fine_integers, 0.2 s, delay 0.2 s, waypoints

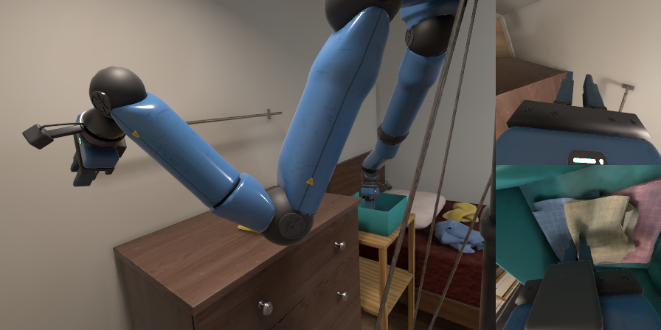R 384 -560 48, -7 22 -97, -1 -98 -22, 9. L 493 542 478, 81 12 -58, 59 -15 79, 22. Base. Camera -110 684 558, 70 -69 -18, -71 -70 -10
38409,-55952,4754,-29163,54,1088,874,49348,54190,47780,17798,16206,10313,2204,0,0,0

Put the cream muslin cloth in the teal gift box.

38553,-55528,4754,-29276,42,948,524,49359,54234,47859,17846,16195,10291,2204,-4,-13,0
